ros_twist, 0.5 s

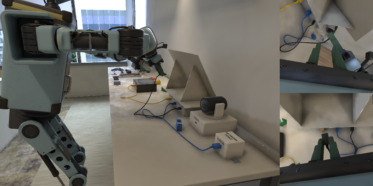R 588 -78 211, 49 4 -87, 9 -100 0, 15. L 537 -3 232, 43 -81 -40, 31 -29 91, 30. Base. Camera 199 -992 417, 26 91 -31, 96 -28 -1

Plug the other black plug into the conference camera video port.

right_twist: {linear: {x: 0.000, y: 0.000, z: 0.000}, angular: {x: 0.00, y: 0.00, z: 0.00}}
right_gripper: {position: 0.000}
left_twist: {linear: {x: 0.000, y: 0.001, z: 0.000}, angular: {x: 0.00, y: 0.00, z: 0.00}}
left_gripper: {position: 0.030}
cmd_vel: {linear: {x: 0.000, y: -0.013}, angular: {z: -0.009}}
